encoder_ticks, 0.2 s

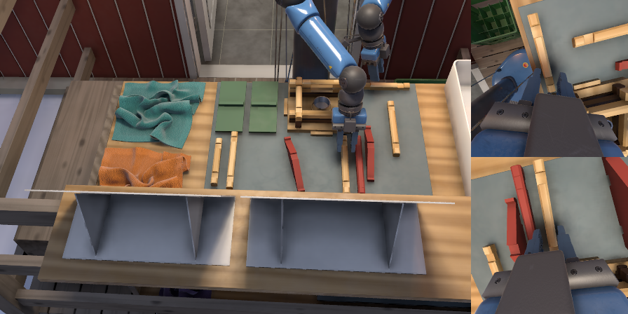R joints -35 29 49 -14 -61 40, 576 78 78, 36 0 -93, -1 -100 0, 30. L joints -23 -25 115 -15 -90 89, 289 189 94, 11 24 -97, 91 -41 0, 32. Torso joints 845. Base. Camera 1501 -99 1366, -56 -10 -82, -7 99 -7
1647,2374,2610,1892,1351,2509,30,1785,1769,3356,1877,1023,3056,32,845,0,0,2048

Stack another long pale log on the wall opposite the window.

1647,2374,2610,1891,1351,2509,30,1832,1782,3330,1879,1009,3161,32,845,0,0,2048
